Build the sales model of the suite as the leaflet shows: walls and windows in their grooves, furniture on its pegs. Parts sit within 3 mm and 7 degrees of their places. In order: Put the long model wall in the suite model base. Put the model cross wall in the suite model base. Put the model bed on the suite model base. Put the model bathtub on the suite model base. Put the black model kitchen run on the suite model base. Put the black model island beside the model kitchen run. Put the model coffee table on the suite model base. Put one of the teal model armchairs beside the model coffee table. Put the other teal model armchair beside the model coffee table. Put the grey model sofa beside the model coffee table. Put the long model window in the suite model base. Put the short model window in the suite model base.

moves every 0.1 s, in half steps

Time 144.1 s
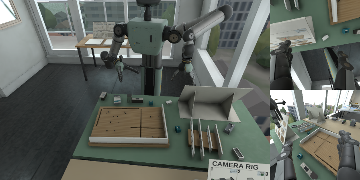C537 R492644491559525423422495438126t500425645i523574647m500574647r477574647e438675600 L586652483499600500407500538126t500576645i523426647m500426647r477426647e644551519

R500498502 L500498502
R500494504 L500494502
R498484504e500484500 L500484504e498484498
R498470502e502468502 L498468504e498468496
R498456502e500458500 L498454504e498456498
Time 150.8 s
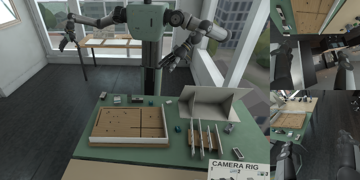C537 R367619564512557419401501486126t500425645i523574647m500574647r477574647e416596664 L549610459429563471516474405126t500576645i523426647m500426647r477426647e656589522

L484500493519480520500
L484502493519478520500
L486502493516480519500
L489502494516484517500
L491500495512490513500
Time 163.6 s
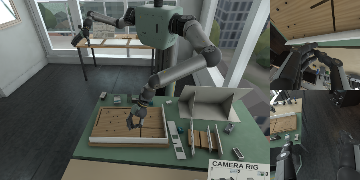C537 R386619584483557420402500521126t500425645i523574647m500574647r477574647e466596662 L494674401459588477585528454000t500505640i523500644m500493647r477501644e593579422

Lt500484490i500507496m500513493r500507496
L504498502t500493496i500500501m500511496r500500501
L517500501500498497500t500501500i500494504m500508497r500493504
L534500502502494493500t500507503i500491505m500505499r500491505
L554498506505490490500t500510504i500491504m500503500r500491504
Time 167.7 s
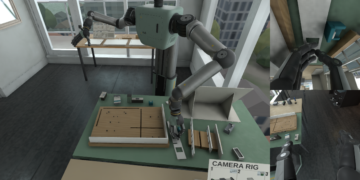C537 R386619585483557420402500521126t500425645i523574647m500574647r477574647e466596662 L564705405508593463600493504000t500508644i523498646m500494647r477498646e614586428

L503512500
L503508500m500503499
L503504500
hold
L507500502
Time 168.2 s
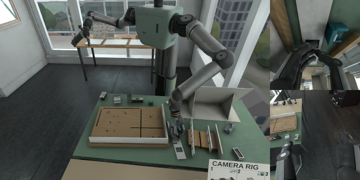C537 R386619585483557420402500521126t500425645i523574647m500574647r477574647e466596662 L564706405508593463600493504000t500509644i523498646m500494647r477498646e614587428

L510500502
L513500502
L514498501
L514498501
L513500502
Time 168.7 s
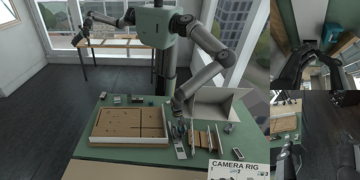C537 R386619585483557420402500521126t500425645i523574647m500574647r477574647e466596662 L567707405508593463600493504000t500509644i523497646m500494647r477498646e616586429

L513500502i500501500m500504498r500501500
L511498501
L511498501
L510500502t500498500r500499500
L508500500m500504499r500500501
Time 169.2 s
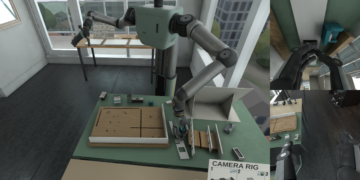C537 R386619585483557420402500521126t500425645i523574647m500574647r477574647e466596662 L570707405508593463600493504000t500509644i523498646m500494647r477498646e618585430

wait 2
L501500501r500500499
Li500501500r500501499
Lt500497499
L501498501t500498499r500499500
L500494500t500505501i500492502m500496500r500491502
L497488500t500521502i500474503m500480501r500474503
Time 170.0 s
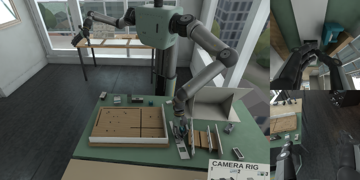C537 R386619584483557420402500521126t500425645i523574647m500574647r477574647e466596662 L570706405508593463600493504000t500509645i523498646m500494648r477497646e619585430

L494480500503500500500t500532501i500462501m500468500r500463501
L493476498511498501500t500530499i500469499m500473499
L494478500520498504500i500481498m500481498r500480498
L497486503525498507500i500491499m500489499
L497490503528498507500m500493499
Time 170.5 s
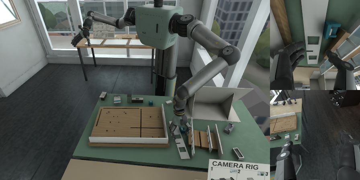C537 R386619585483557420402500521126t500425645i523574647m500574647r477574647e466596662 L568701405506597475600495504062t500541645i523461647m500462647r477460647e620582430

L497490503529498506500t500502500
L497490503529498509500e492486494
L496490504528500507500e493490495
L497492503518500505500e494496497
L501498504e496502498
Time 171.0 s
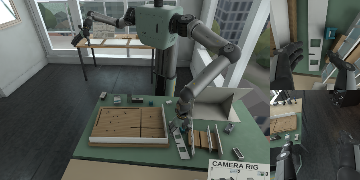C537 R386619584483557420402500521126t500425645i523574647m500574647r477574647e466596662 L566699407501600500600499504068t500543645i523459647m500458646r477458647e619580429

hold
hold
hold
L503514500500498500500t500499500m500501500r500501500
L503530500500496500500
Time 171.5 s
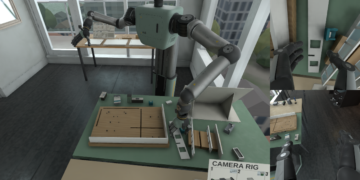C537 R386619585483557420402500521126t500425645i523574647m500574647r477574647e466596662 L567701407500600500600500505068t500543645i523459647m500458646r477458647e619580429

L503532500
L503524500
L501518501
L503514503
hold
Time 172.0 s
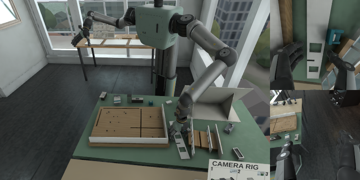C537 R386619584483557420402500521126t500425645i523574647m500574647r477574647e466596662 L567707407500600500600500506067t500543645i523459647m500458646r477459647e616584428

hold
hold
L501502501
L501506501
L503506500
L503506500
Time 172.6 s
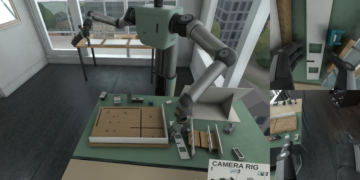C537 R386619585483557420402500521126t500425645i523574647m500574647r477574647e466596662 L567708407500600500600500506067t500543645i523459647m500458646r477459647e616584428

L501498501
hold
hold
Li500501500
hold
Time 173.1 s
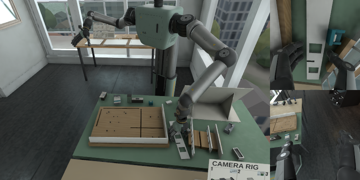C537 R386619584483557420402500521126t500425645i523574647m500574647r477574647e466596662 L567708407500600500600500506067t500543645i523458647m500458646r477459647e616584428

hold
Lt500499500m500501500r500501500
L503500500t500495500i500504500m500505500r500505500
Li500505500
Lt500495500m500505500r500505500
Lt500495500i500505500m500505500r500505500
Lt500495500i500505500m500505500r500505500
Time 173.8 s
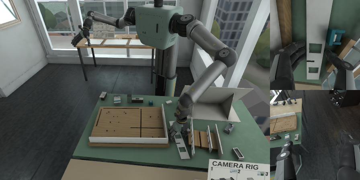C537 R386619584483557420402500521126t500425645i523574647m500574647r477574647e466596662 L567708407500600500600500506056t500538645i523463647m500464646r477465647e616584428

Lt500495500i500505500m500505500r500505500
Lt500495500i500505500m500505500r500505500
Lt500495500i500506500m500505500r500505500
Lt500495500i500506500m500505500r500505500
Lt500500499i500506500m500505500r500499500
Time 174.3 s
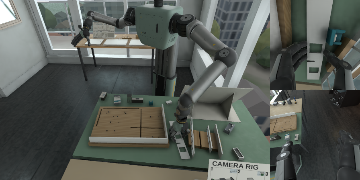C537 R386619585483557420402500521126t500425645i523574647m500574647r477574647e466596662 L567708407500600500600500506045t500533645i523470647m500470647r477470647e616584428

Lt500497499i500501499m500501500r500501500
Lt500494499i500502499m500501500r500502500
Lr500503499
L501502501t500494499i500503499m500502499r500503499
Lt500495499m500503499r500503499
Lt500495499
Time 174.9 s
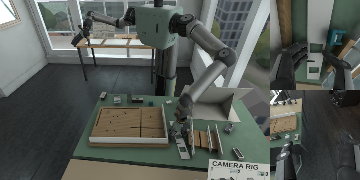C537 R386619585483557420402500521126t500425645i523574647m500574647r477574647e466596662 L567708407501600500600499506039t500529644i523472646m500472646r477472646e616584428

L501500501i500503500
Lr500503500
L503502500t500497500m500502500
Li500502500m500502500
Lt500497500
Li500503500m500502500
L503500500t500496500r500503500
Lm500502500
L503502500
hold
Lt500495499i500504499m500503500r500503499
L503502500
L503500500
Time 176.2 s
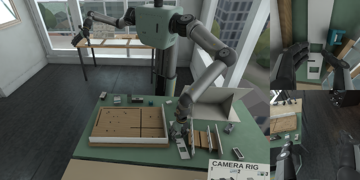C537 R386619585483557420402500521126t500425645i523574647m500574647r477574647e466596662 L566708407500600500600500506035t500527645i523475646m500474646r477475646e616584428

hold
hold
L500498500
L500494500
L500488500t500495499r500502500
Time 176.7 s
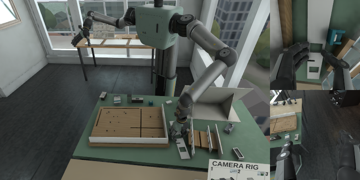C537 R386619585483557420402500521126t500425645i523574647m500574647r477574647e466596662 L566707407500600500600500506033t500526645i523476646m500476646r477476646e616584428

L497482500
L497480500
L499480501
L501480501
L501480501
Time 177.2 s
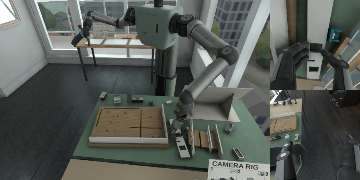C537 R386619585483557420402500521126t500425645i523574647m500574647r477574647e466596662 L566702407500600500600500506033t500526645i523475646m500475647r477475646e618582429

L501478501
L500476500
L500484500
L501494501
hold
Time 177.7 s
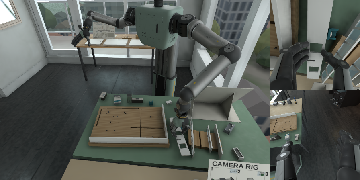C537 R386619585483557420402500521126t500425645i523574647m500574647r477574647e466596662 L566698407500600500600500506033t500526645i523475646m500475647r477475646e620580429

hold
hold
L501480501
L499458501
L488436505500504503500
L478424512501510507500
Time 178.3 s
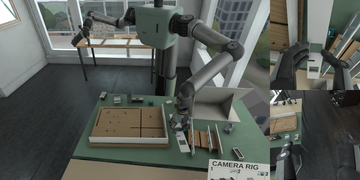C537 R386619584483557420402500521126t500425645i523574647m500574647r477574647e466596662 L564687407499600500600501503033t500526645i523475646m500475647r477475646e623577430

L461416516501518513500
L445420523501524516500
L435430526502530517500
L435444526505532517500e492482494
L432454526506532519500
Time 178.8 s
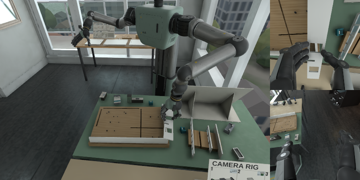C537 R386619585483557420402500521126t500425645i523574647m500574647r477574647e466596662 L548668414484599504596516478033t500526645i523475646m500475647r477475646e626571431

L431458528506532519500
L432466529506532519500
L432470526507532520500
L435476526509532519500
L432478526510532518500
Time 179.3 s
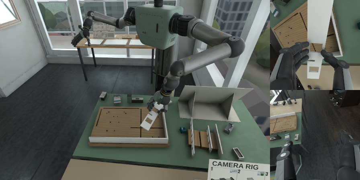C537 R386619585483557420402500521126t500425645i523574647m500574647r477574647e466596662 L528660422471594517580534451033t500526645i523475646m500475647r477475646e620571428

L434482525512530516500
L432484526512532516500
L432488526512532516500e439500480
L431490528513532515500
L432492526515532514500
